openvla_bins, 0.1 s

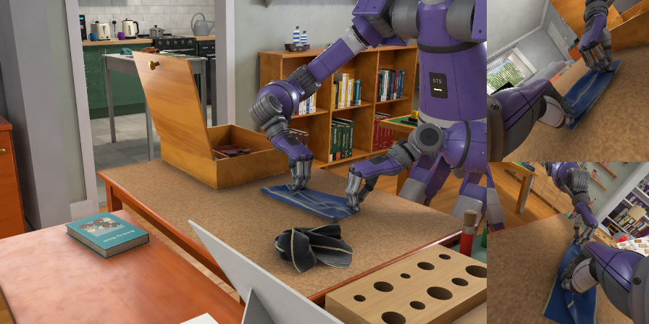R 151 59 1279, 7 97 22, 65 13 -75, 0, tips 14 38 124, 21 48 125, 4 49 125, -13 47 122. L 262 98 1155, -30 93 23, 94 24 26, 0, tips 16 -43 124, 23 -51 126, 3 -46 125, -13 -47 121. Base. Camera 1239, -1 -95 -30

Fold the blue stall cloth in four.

127 127 129 128 128 128 11 127 115 131 129 138 130 128 136 129 128 135 128 128 128 128 128 128 128 0 128 128 128 128 128 128 128 128 128 128 128 128 128 128 128
